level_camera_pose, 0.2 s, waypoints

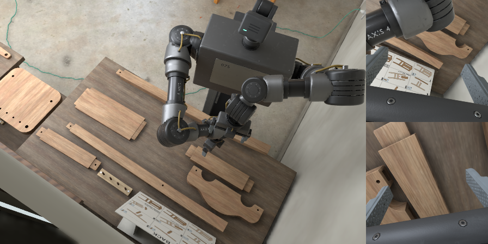R 248 1419 515, 1 100 0, 65 0 76, 110. L 239 1031 419, 0 100 0, 95 0 -30, 110. Base. Camera 1551, 7 91 41, 100 -7 0
R562855379501600500565500576110 L560758355500600500595500470110 B500500500

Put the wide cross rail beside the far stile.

B532501554
